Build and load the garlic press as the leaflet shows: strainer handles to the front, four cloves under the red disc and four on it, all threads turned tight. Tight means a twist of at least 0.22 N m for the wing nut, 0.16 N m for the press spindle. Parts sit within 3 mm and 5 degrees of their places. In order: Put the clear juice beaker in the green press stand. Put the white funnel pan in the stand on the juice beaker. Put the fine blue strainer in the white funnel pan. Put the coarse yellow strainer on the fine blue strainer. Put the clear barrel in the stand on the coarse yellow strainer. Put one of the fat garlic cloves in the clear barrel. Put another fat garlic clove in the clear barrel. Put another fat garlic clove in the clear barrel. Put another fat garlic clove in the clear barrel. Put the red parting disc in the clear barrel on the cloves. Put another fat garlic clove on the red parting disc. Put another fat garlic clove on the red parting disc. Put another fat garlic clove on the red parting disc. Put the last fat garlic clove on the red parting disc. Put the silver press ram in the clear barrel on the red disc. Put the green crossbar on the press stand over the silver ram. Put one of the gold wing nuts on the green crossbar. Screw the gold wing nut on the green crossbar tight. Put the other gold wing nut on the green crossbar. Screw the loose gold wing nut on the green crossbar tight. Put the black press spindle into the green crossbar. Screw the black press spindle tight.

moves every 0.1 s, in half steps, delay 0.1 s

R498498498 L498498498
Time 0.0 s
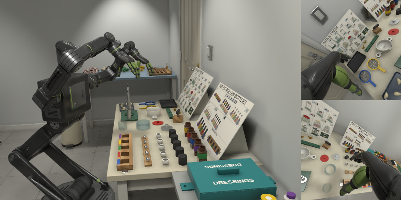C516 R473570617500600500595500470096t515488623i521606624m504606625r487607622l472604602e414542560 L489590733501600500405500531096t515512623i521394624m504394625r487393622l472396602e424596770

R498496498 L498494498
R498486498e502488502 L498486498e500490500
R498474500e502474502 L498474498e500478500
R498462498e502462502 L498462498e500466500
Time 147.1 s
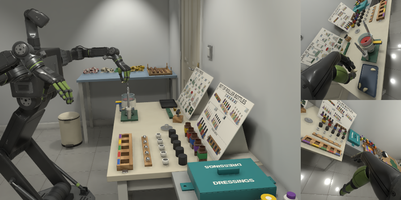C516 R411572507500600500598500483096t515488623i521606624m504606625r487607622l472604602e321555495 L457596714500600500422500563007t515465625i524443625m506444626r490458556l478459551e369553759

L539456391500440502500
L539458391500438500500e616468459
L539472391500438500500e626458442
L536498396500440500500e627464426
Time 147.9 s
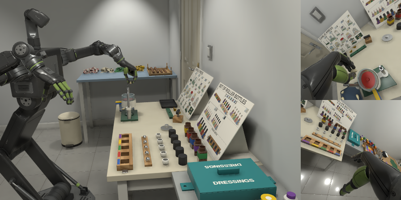C516 R411573507500600500598500483096t515488623i521606624m504606625r487607622l472604602e321555495 L472592672500600501401500486007t515465625i524443625m506444626r490457556l478459551e412545739

L496546501
L495520503500500500500m499508496
hold
hold
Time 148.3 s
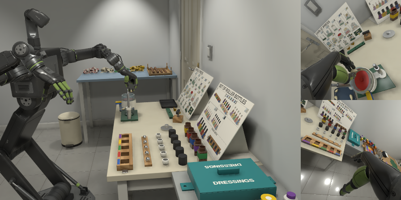C516 R411572507500600500598500483096t515488623i521606624m504606625r487607622l472604602e321555495 L472603671500600500402500483007t515465625i524443625m506444625r490457556l478459551e415549737

L502504502500512500500
L503512505498524498500
L501518508498524498500
L499518506500516500500t501491498i499504499m500506498
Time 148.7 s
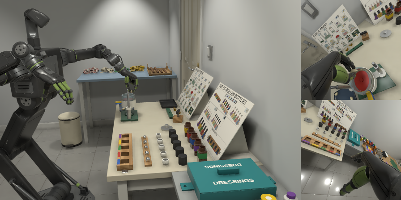C516 R411572507500600501598500483096t515488623i521606624m504606625r487607622l472604602e321555495 L473604671500600500400500491006t515465625i524443625m506444625r490457556l478459551e413549739

L499512504t500497499i500501499m500502499
L500504502500502500500t500501500i500499500m500499500
Lt500503500i500497500m500496500
Lt500504500i500495500m500495500
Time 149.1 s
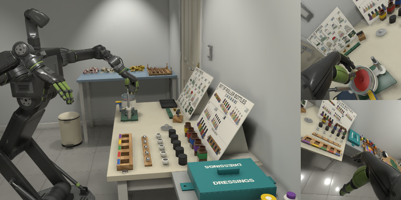C516 R411572507500600500598500483096t515488623i521606624m504606625r487607622l472604602e321555495 L473607672500600500400500499008t515466625i524442625m506444625r490457556l478459551e412551740

Lt500505499i500494500m500492499r500502504l500501501
Lt500503500m500495500l501502505
Lr500502507l500501504
L498492500r500500504l500501503
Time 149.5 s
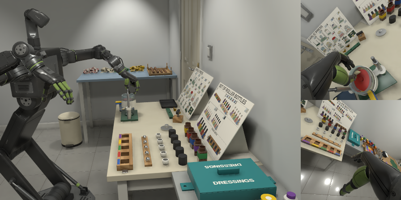C516 R411572507500600500598500483096t515488623i521606624m504606625r487607622l472604602e321555495 L473607672500600500400500499020t515471624i524436625m506436625r490459559l478460553e412551740

L498466500r500500504l500500502e498482502
L498434500r500500502e495468503
L499406504r500500502l501500502
L496392514t500502499i500498500m500497500r500500502
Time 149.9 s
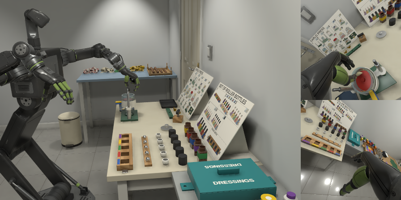C516 R411572507500600500598500483096t515488623i521606624m504606625r487607622l472604602e321555495 L473600672500600500400500499021t515471625i524435625m506436625r490459564l478461557e411547740

L489410545l500500502
L480444580498500500500t500502500m500498500r500501501l500500502
L474500603
L472548615
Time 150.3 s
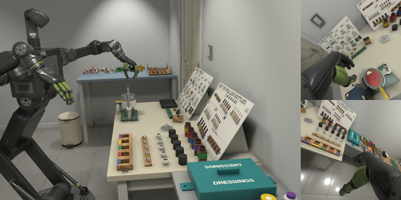C516 R411573507500600501598500483096t515488623i521606624m504606625r487607622l472604602e321555495 L470582681500600500400500499025t515473624i524434625m506433625r490459566l478461559e404544746

L470574615
L471576613
L471576611
L471576611
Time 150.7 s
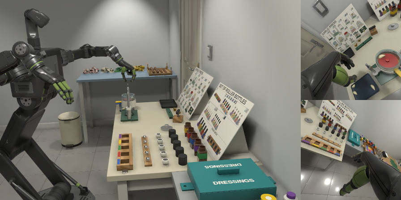C516 R411572507500600500598500483096t515488623i521606624m504606625r487607622l472604602e321555495 L465596705500600499400500499025t515473625i524434625m506433625r490460566l479461560e382551756

L473578609
Re500500502 L474580605502498498500e436512506
L476584587
L484586562
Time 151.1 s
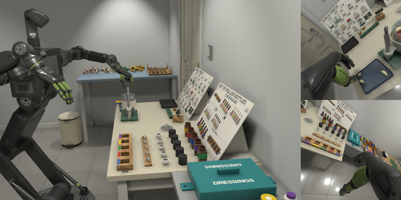C516 R411572507500600500598500483096t515488623i521606624m504606625r487607622l472604602e321555495 L459613728500600500400500499025t515473625i524434625m506433625r490460566l479461560e365554759

L491578535
L496560514
L498532502
hold
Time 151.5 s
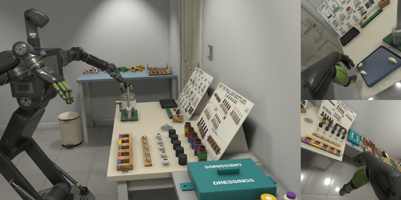C516 R411572507500600500598500483096t515488623i521606624m504606625r487607622l472604602e321555495 L457630737500600500400500499025t515473625i524434625m506433625r490460566l479461560e365554759

hold
hold
hold
hold
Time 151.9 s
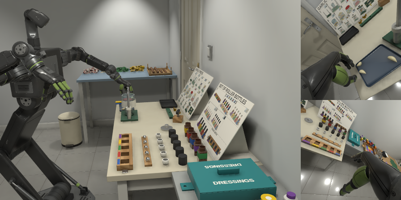C516 R411572507500600500598500483096t515488623i521606624m504606625r487607622l472604602e321555495 L457631737500600500400500499025t515473625i524434625m506433625r490460566l479461560e365554759

L502498498
hold
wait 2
L512512490500478502500
L523524479500454502500
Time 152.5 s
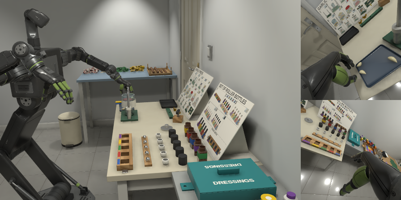C516 R411572507500600500598500483096t515488623i521606624m504606625r487607622l472604602e321555495 L457631737500600500400500499025t515473625i524434625m506433625r490460566l479461560e365554759

L532530475500440500500
L532532477502438500500
L521536483502456500500
L508534489502478500500
